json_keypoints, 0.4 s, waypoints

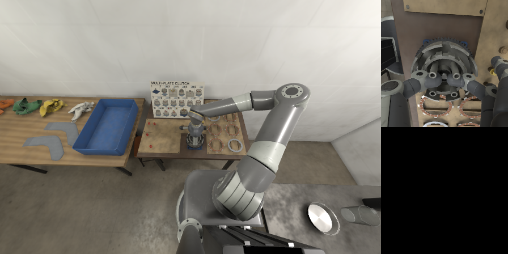R 439 137 71, 0 1 -100, 100 0 0, 7, tips 0 -17 154, 30 96 175, 0 14 156, -30 100 174. Camera 8 157 874, 55 2 -84, 3 -100 0
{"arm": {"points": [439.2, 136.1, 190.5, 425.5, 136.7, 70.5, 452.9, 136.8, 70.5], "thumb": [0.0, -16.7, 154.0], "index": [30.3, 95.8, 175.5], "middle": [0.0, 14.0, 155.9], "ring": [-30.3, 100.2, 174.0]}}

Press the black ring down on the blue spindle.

{"arm": {"points": [439.3, 136.2, 176.4, 427.1, 136.8, 56.5, 451.3, 136.8, 56.4], "thumb": [0.0, -15.7, 154.0], "index": [30.3, 96.3, 175.7], "middle": [0.0, 13.1, 155.9], "ring": [-30.3, 100.4, 173.8]}}
